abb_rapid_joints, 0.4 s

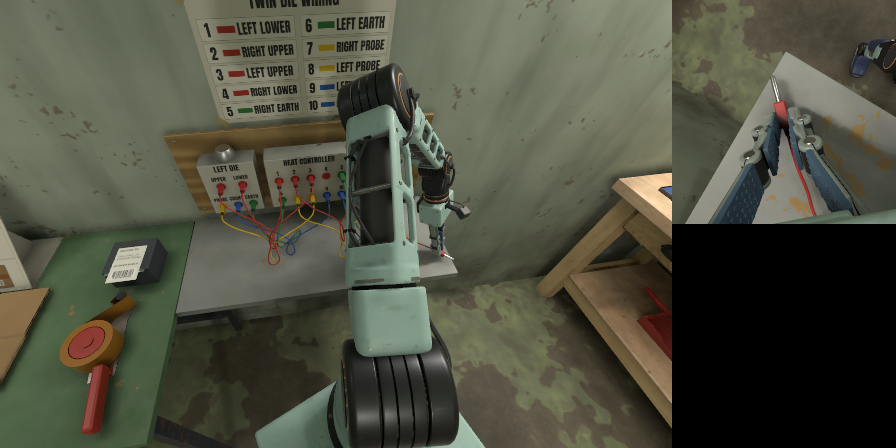R joints 26 60 -34 91 20 42 93, 309 -444 39, -26 -11 -96, -42 91 0, 12. Torso joints 414. Camera -11 95 749, 58 -34 -74, -50 -87 0
MoveAbsJ [26.2,59.8,-33.9,90.8,20.2,42.0,92.8], vmax, fine, tool0;
g_MoveTo 11.7;
Set_torso [414.0];

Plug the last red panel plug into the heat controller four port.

MoveAbsJ [22.1,45.0,-34.2,100.9,10.6,39.4,80.9], vmax, fine, tool0;
g_MoveTo 0.0;
